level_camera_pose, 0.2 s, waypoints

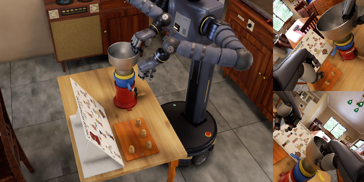R 4 903 1339, -37 89 -25, -73 -45 -52, 0, tips 16 41 124, 21 60 125, 4 51 125, -12 52 122, -28 59 109. L 45 925 1157, 1 100 0, 100 -1 -8, 8, tips 15 -31 124, 15 -63 126, 7 -43 75, -10 -40 66, -21 -39 60. Base. Camera 1228, 0 66 75, 100 0 0
R501726585463589475427455448000t500500500i500500500m500500500r500500500l500500500 L511731539501600500600499492008t500500500i500500500m500500500r500500500l500500500 B500500500

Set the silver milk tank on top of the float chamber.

R501726585462589475427455448001t500499500i500501500m500501500r500501500l500501500 Li500501500
